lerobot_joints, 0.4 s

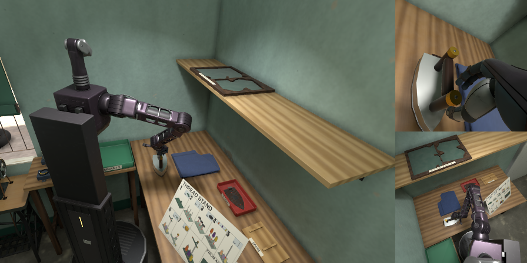R joints 53 76 -120 124 -16 -52 112, 302 -285 144, 0 0 -100, 100 -8 0, 38, tips 12 14 104, 20 64 105, 5 65 105, -8 34 53, -18 34 49. Torso joints 876. Base. Camera -804 -671 1048, 85 12 -51, 19 -98 8
{"j1.pos": 52.8, "j2.pos": 75.8, "j3.pos": -119.7, "j4.pos": 123.6, "j5.pos": -16.5, "j6.pos": -51.6, "j7.pos": 111.9, "grip.pos": 48, "thumb_x.pos": 12.0, "thumb_y.pos": 13.6, "thumb_z.pos": 104.2, "index_x.pos": 20.2, "index_y.pos": 64.2, "index_z.pos": 105.3, "middle_x.pos": 4.8, "middle_y.pos": 65.1, "middle_z.pos": 105.2, "ring_x.pos": -8.2, "ring_y.pos": 34.2, "ring_z.pos": 53.4, "little_x.pos": -18.3, "little_y.pos": 33.5, "little_z.pos": 48.7, "t1.pos": 875.8, "forward.pos": 0.0, "left.pos": 0.0, "turn_left.pos": 0.0}

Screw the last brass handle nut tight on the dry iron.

{"j1.pos": 59.8, "j2.pos": 86.1, "j3.pos": -118.0, "j4.pos": 132.1, "j5.pos": -7.7, "j6.pos": -43.8, "j7.pos": 94.5, "grip.pos": 48, "thumb_x.pos": 12.1, "thumb_y.pos": 13.5, "thumb_z.pos": 104.1, "index_x.pos": 20.2, "index_y.pos": 64.1, "index_z.pos": 105.3, "middle_x.pos": 4.8, "middle_y.pos": 65.0, "middle_z.pos": 105.3, "ring_x.pos": -8.3, "ring_y.pos": 34.2, "ring_z.pos": 54.5, "little_x.pos": -18.4, "little_y.pos": 33.7, "little_z.pos": 49.1, "t1.pos": 875.8, "forward.pos": -0.1, "left.pos": 0.1, "turn_left.pos": 0.0}
